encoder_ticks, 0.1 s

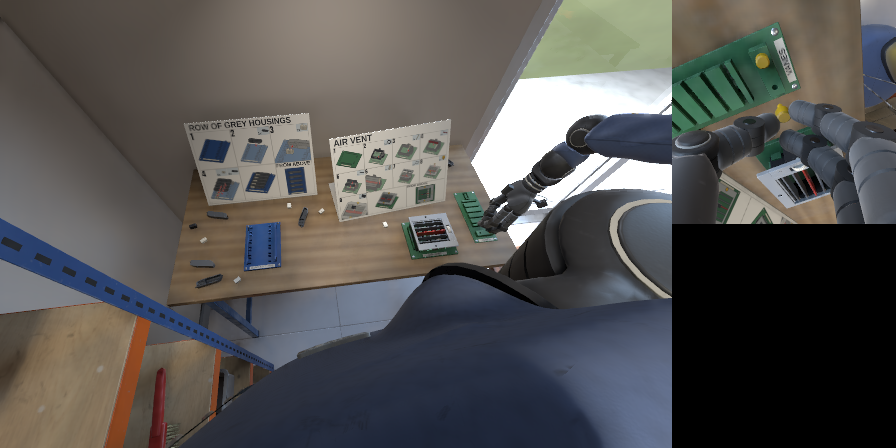R joints 84 106 -118 107 -54 10 -47, 322 -718 935, 7 31 -95, -71 69 17, 3, tips 0 -15 176, 15 14 178, -15 7 177. Torso joints 918. Camera 113 -44 1719, 47 -24 -85, -47 -88 -1
3002,3257,707,3261,1437,2165,1517,3,0,-15,176,15,14,178,-15,7,177,918

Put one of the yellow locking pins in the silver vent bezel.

3027,3271,717,3300,1401,2149,1540,0,0,-13,175,15,9,176,-15,7,177,919
